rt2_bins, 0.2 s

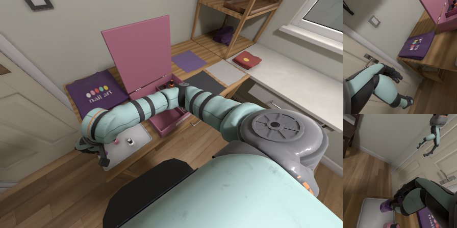R 336 114 152, 0 0 -100, 50 86 0, 10, tips 13 27 104, 19 50 105, 3 50 105. L 439 362 243, 0 0 -100, -97 26 0, 46, tips 13 -9 105, 17 -69 106, 4 -68 106. Base. Head -32 52. Camera 112 -37 590, 43 -33 -84, -52 -85 6

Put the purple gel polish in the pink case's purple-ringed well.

0 133 106 145 128 128 127 255 128 128 128 128 128 128 128 128 128 128 128 128 128 128 128 110 128 128 128 128 128 128 128 128 128 128 128 128 128 128
